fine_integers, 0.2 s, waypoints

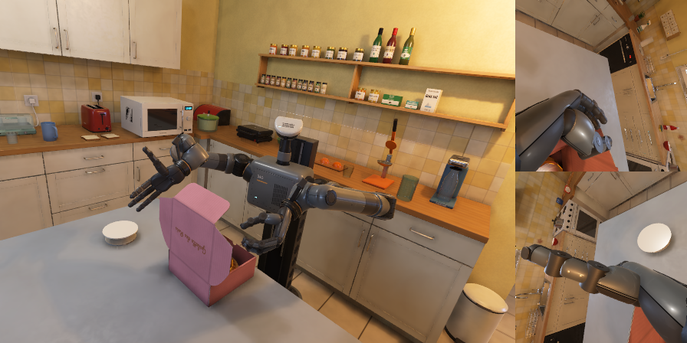R 707 -139 292, 89 44 -8, 29 -70 -65, 96, tips 122 5 51, 28 100 124, 6 153 101, -21 139 104. L 680 219 287, 70 -70 -10, -51 -59 63, 22, tips 17 -27 123, 25 -66 125, 6 -66 124, -14 -66 121. Base. Camera 1199 519 677, -82 -46 -34, -53 84 13
70687,-13918,29219,-18664,2407,-14446,9600,12189,527,5121,2846,9999,12447,560,15263,10129,-2122,13861,10388,68000,21886,28701,18276,-937,12313,2223,1708,-2709,12316,2523,-6580,12453,560,-6585,12446,-1432,-6640,12086,0,0,0

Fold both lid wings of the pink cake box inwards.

70679,-13902,29221,-18663,2400,-14443,9600,12189,449,5029,2896,9996,12447,560,15251,10143,-2108,13939,10308,68443,21746,29016,18052,-353,12450,2285,1718,-2711,12320,2567,-6591,12457,560,-6554,12468,-1460,-6643,12083,-10,0,3
